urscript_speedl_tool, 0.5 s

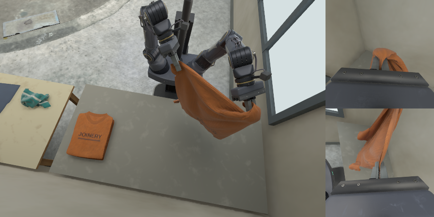R 92 562 426, 45 72 -53, -30 -44 -85, 3. L 374 561 210, 30 48 -82, -94 1 -34, 4. Base. Camera 2069, 4 92 38, 100 -4 0

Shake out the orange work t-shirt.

speedl(in_tool([0.004, -0.004, -0.002, -0.01, 0.00, -0.01]), a=5) # right
rq_move(254) # right
speedl(in_tool([0.000, -0.005, -0.004, 0.00, 0.01, 0.00]), a=5) # left
rq_move(255) # left
set_base([-0.001, 0.000, 0.002])
